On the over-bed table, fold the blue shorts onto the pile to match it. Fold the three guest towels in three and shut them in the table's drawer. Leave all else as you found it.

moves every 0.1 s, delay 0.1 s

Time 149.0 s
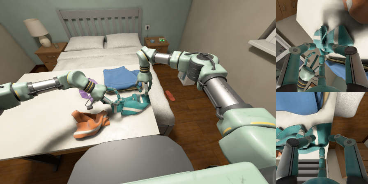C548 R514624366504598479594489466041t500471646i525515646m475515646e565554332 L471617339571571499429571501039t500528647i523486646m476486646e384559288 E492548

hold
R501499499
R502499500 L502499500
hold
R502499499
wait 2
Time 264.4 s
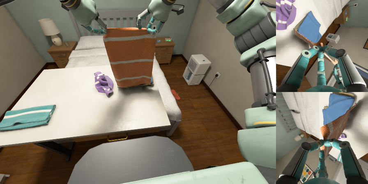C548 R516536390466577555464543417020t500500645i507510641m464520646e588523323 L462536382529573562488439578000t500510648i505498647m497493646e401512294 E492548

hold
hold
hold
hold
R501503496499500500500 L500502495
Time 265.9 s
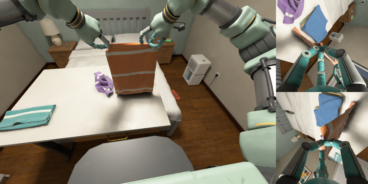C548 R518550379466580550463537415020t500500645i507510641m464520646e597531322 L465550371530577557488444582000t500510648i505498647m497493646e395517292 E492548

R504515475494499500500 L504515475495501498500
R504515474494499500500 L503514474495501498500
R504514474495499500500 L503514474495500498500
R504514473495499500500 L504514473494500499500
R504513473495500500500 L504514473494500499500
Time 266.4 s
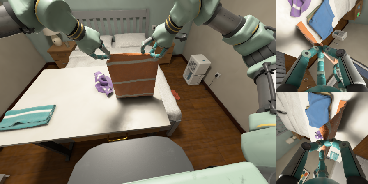C548 R520558368465584543464530412020t500500645i507510641m464520646e601534320 L466557360532580551487450586000t500510648i505498647m497493646e391520290 E492548

R504513472494500500500 L504513473495501498500e494504496
R504513472494500501500 L503513472495501498500
R503513472494499501500 L503513472495501498500
R504513473495499500500 L503513472495500499500
R503513473495499500500 L503514473495500499500
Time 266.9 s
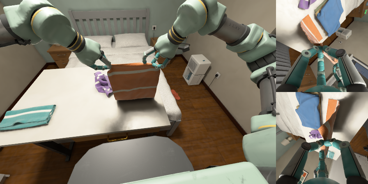C548 R522564357464586536464523409020t500500644i507511641m464520646e606538318 L468564349534583545486457589000t500510648i505498647m497493646e387522287 E492548

R504513473494499500500 L503514473495500499500
R503514473494500500500 L503514473494501498500
R503513474494500500500 L503513473494501498500
R503514474495499500500 L503514474494501498500
R503514475494499501500 L503514475495500498500
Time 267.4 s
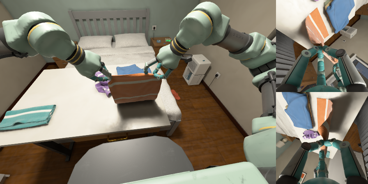C548 R523571345464589528465515408021t500500644i507511641m464520646e609541317 L470571337536585538486465593000t500510648i505498647m497493646e385525286 E492548

R503515476495499500500 L503515476495500498500
R503515477494500500500 L503515477495501499500
R503516478495499500500 L502516478495501499500
R502516479494500501500 L502517479495501499500
R502517481495499501500 L502518481495500498500
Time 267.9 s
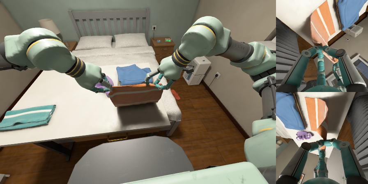C548 R524578335464591521466508406021t500501644i507511641m464520646e612546315 L471578327538587531486472595000t500510648i505498647m497493646e383529285 E492548

R502518482495500500500 L502519482495500498500
R502519483495499500500 L502520484495500498500
R502521484494500500500 L502520484495500498500e498512500
R502522486494500500500 L502521485495501498500
R502523486495500500500 L501523486495500498500
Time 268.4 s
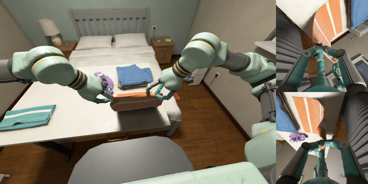C548 R525586327463592513466500406021t500501644i507511641m464520646e614552313 L472587320541588525485480597000t500510648i505498647m497493646e381535285 E492548

R502523487495500500500 L501524487495501499500
R502524487495499501500 L501525488495500499500
R502526488495499501500 L501526488496500499500
R502527489495500500500 L501527488496500498500
R501527489496500500500 L501527489496500498500
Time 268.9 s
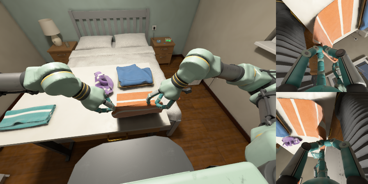C548 R526597322462592505467492406021t500501644i507511641m464520646e616559311 L473598315543589518485487598000t500510648i505498647m497493646e380542285 E492548

R501527490496500500500 L501527490495500498500
R501523492496500500500 L501523492496500498500
R501518494497500500500 L500518494497500499500
L500510496
R500503497
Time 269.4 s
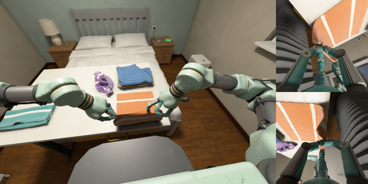C548 R527609318462593500467486407021t500501644i507511641m464520646e617566308 L473609311546588512485494599000t500510648i505498647m497493646e379550284 E492548

R500500498
hold
R500499499
hold
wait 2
R500498500 L501498500
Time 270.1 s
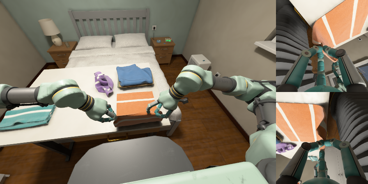C548 R527610318462593499467486407021t500501644i507511641m464520646e617566308 L473610311545588512485494599000t500510648i505498647m497493646e379551284 E492548

hold
hold
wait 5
R500503500498500500500 L499503499498500500500e501499501
R500507501496500499500 L499507500496500500500
R499513503494500498500 L499512503493500501500
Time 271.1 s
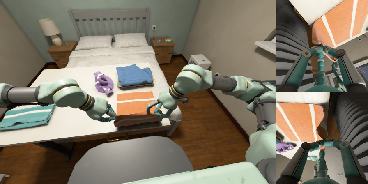C548 R527610318462593499467486407021t500501644i507511641m464520646e617566308 L474610311545588512485494599000t500510648i505498647m497493646e380551285 E492548

R499517505493500497500 L499516505492501501500
R499519507492500497500 L499518506491501502500
R499519508491500496500 L499518507491501501500
R499518508492500497500 L498518507490500501500
R499517509492500497500 L498517508491500501500
